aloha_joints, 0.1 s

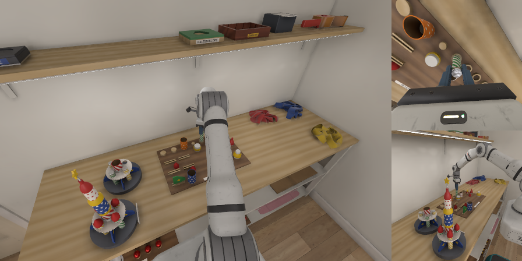R joints 21 60 64 0 57 -71, 705 -252 883, -1 0 -100, 76 -65 -1, 23. Torso joints 547. Camera 0 115 1586, 68 -31 -66, -42 -91 0
[0.372, 1.053, 1.111, -0.002, 0.986, -1.238, 0.21, 0.547]

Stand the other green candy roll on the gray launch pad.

[0.372, 1.041, 1.112, -0.002, 0.996, -1.238, 0.16, 0.547]
